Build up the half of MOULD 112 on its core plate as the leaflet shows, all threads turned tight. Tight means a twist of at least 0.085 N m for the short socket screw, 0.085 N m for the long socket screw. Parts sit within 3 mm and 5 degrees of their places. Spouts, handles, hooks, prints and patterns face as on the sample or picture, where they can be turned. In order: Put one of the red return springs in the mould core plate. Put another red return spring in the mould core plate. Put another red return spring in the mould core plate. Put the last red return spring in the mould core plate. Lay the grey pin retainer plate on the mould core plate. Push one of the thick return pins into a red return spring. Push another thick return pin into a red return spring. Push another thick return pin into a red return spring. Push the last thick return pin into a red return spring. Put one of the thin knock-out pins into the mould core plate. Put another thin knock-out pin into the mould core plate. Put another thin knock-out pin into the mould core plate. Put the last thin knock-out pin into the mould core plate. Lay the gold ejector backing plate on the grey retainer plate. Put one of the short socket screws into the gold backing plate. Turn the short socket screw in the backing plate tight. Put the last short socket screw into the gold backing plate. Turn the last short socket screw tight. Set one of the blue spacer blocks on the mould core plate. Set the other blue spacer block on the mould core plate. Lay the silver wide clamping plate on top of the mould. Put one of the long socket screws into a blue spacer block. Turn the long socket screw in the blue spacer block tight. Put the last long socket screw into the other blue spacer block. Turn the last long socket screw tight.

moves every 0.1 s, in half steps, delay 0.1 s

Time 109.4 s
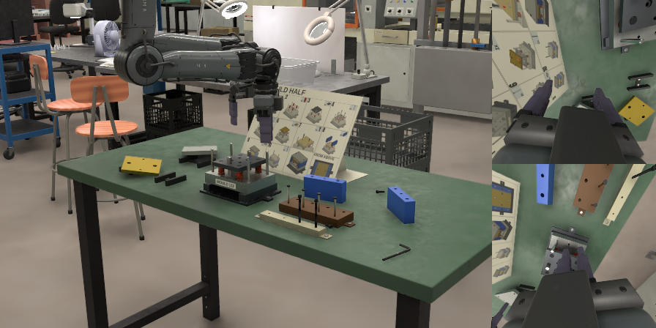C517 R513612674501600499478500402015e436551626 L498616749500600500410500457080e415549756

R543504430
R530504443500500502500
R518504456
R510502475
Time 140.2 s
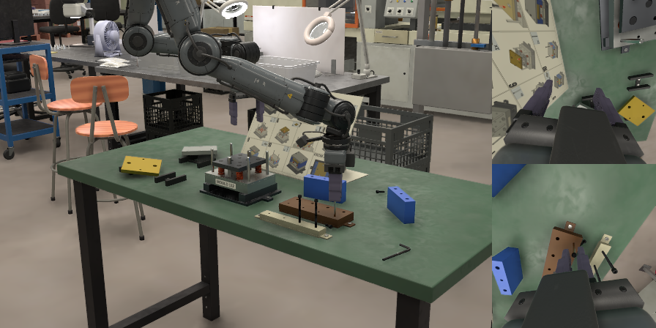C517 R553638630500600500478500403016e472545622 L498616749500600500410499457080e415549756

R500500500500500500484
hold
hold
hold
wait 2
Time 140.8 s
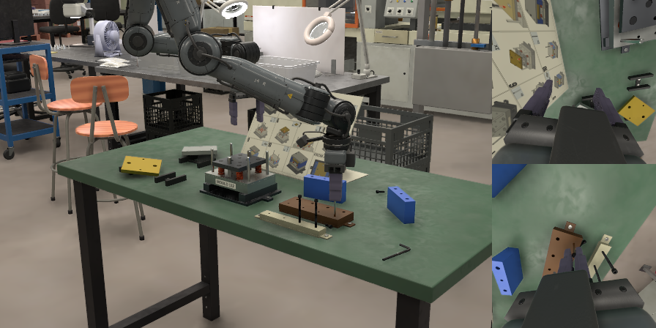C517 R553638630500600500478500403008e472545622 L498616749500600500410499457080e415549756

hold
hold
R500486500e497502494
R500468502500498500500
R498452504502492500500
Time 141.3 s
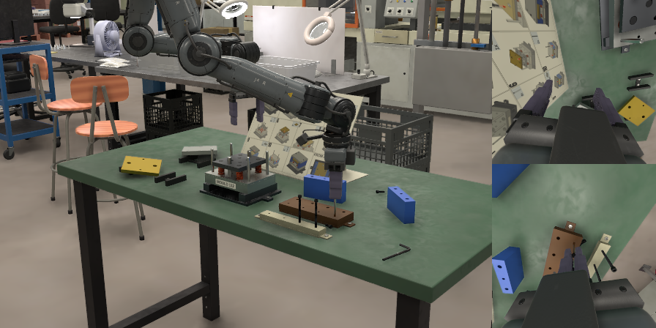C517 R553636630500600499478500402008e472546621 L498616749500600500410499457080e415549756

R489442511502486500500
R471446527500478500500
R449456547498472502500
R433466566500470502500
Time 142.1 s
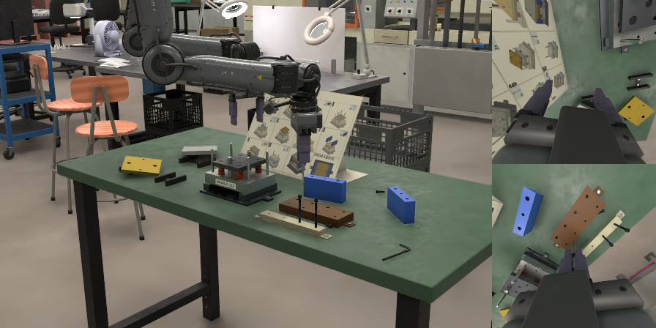C517 R532618650501600500515500401008e450551628 L497616749499600500410499457080e415549756

R422476575500468500500
R422476575502468500500
R424476575502470502500
R424476577500470502500
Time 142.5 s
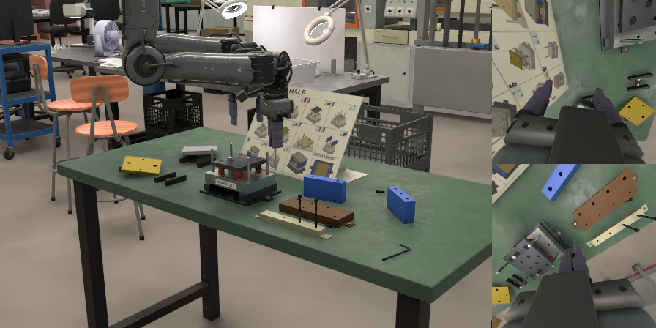C517 R515612667501600500538500408008e438551630 L497616749499600500410499457080e415549756

R424476577500468500500
R422478575500468500500
R425478573500470502500
R433478566502472502500e486498517
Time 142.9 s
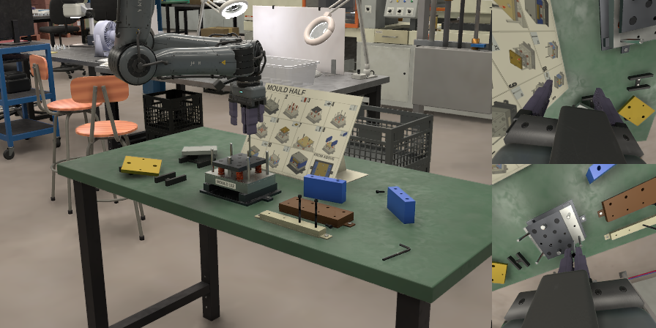C517 R498607684501600500559499420008e432550629 L498616749499600500410499457080e415549756

R444484557502476500500e492498515
R460502536500482500500e504502502
R480518518500486502500e515502491
R493522507500492502500e517502488
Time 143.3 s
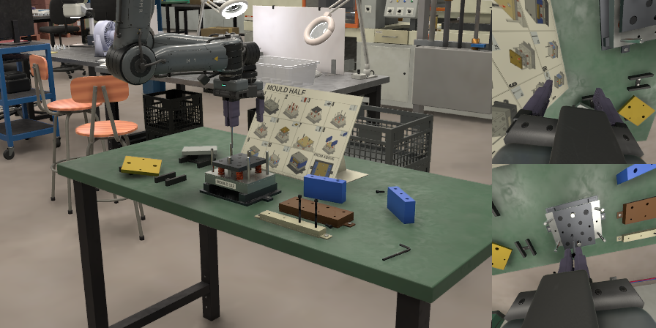C517 R487606694500600500572500431008e431550631 L497616749500600500410499457080e415549756

R500520504e515502487
R500512500e509502493
Re502500498
hold
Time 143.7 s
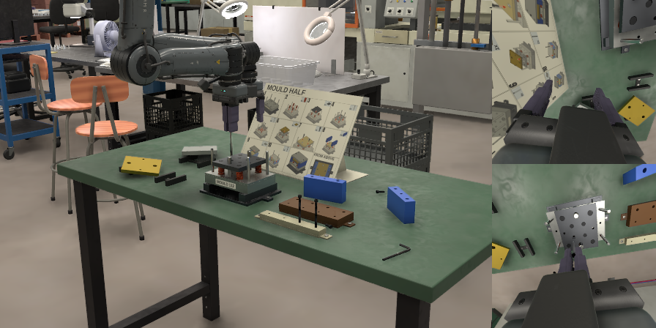C517 R486609695500600500574500432008e434550629 L498616749500600500410499457080e415549756

hold
R500508500
R500518500
R502526500
R502530500
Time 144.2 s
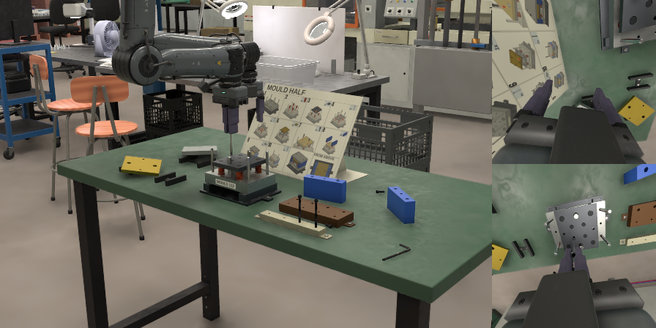C517 R487611695500600500574500432008e435551627 L498616749500600500410499457080e415549756

R502524500
R500514500
R500508502
R500508500
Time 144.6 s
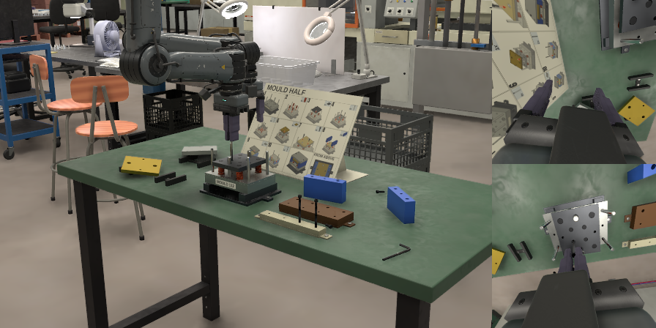C517 R487616695500600500574500432008e440551624 L498616749500600500410500457080e415549756

hold
hold
hold
R500508500
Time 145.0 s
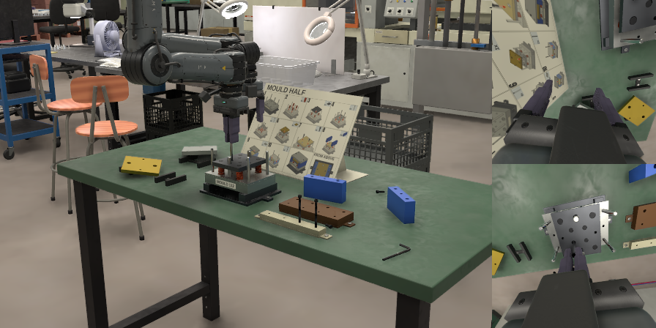C517 R487617695500600500574500432008e441551624 L498616749500600500410499457080e415549756

R498518500
R500528502
R500536500
R500540500
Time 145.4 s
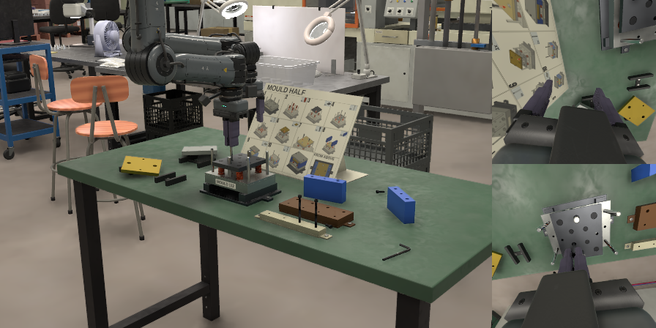C517 R487621695500600500574500432008e444550622 L498616749500600500410499457080e415549756

R500540500
R500532500
R500522500500500500510
R500510500500500500506
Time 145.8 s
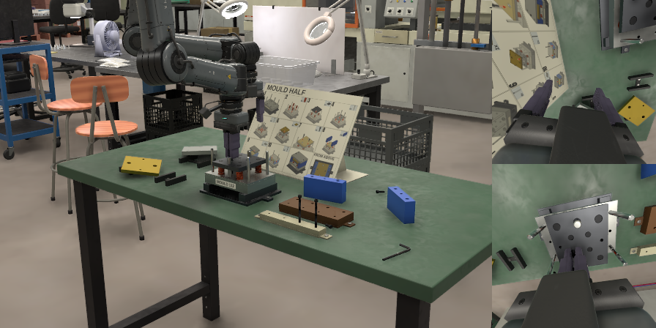C517 R487629695500600500574500432008e451550620 L498616749500600500410500457080e415549756

R500502500
R500500500
hold
hold
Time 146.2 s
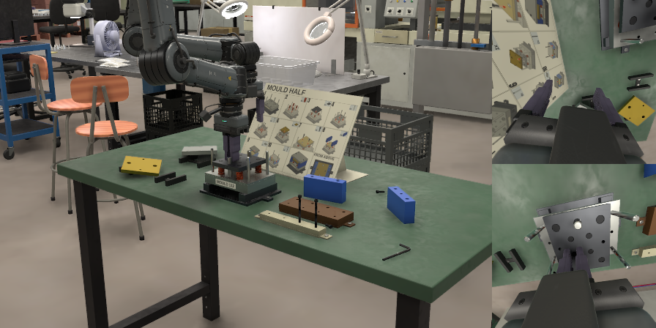C517 R487631695500600500574500432018e452550620 L498616749500600500410499457080e415549756

hold
hold
R500492500
R500482500
R500468500
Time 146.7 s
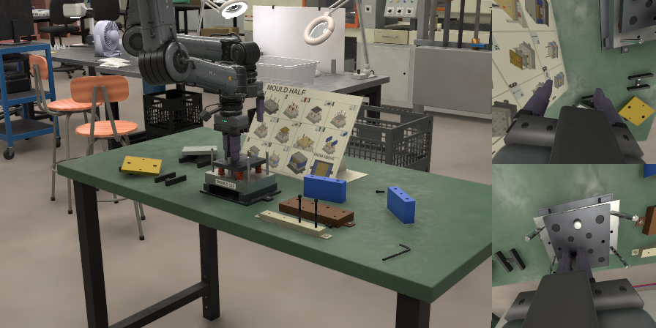C517 R487630695500600500574500432014e451550620 L498616749500600500410499457080e415549756

R500460500
R498466500
R498478500500500500500
R500488500
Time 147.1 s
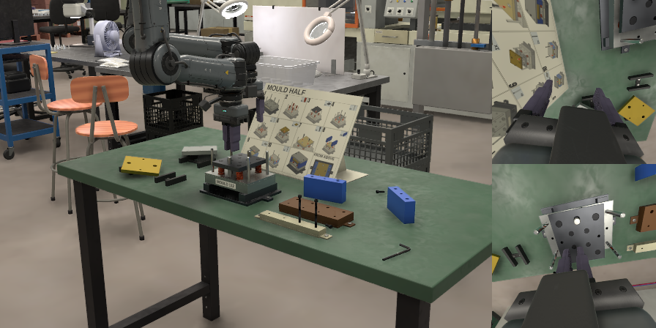C517 R487623695500600500574500432014e446550621 L498616749499600500410499457080e415549756

hold
hold
hold
B498503505
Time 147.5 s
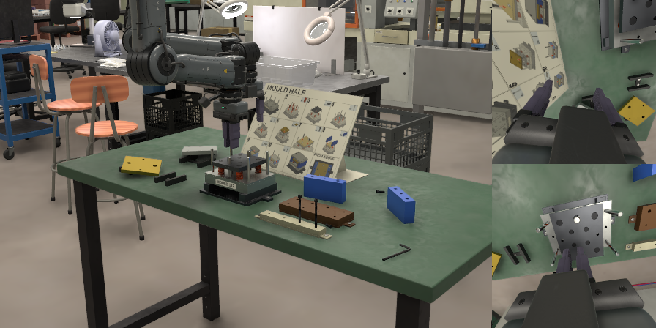C517 R487621695500600500574500432014e444550622 L498616749500600500410499457080e415549756

B491513518
B480525536
B471534551
B468538557
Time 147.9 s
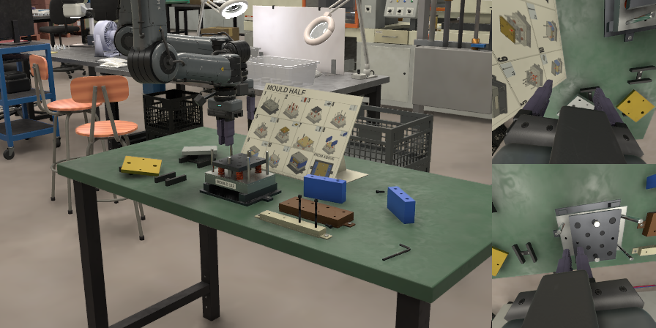C517 R480621706500600500579500438014e444550628 L487616761500600500413500450080e407549760

B470538555
B476532546
B484521530
B494507512
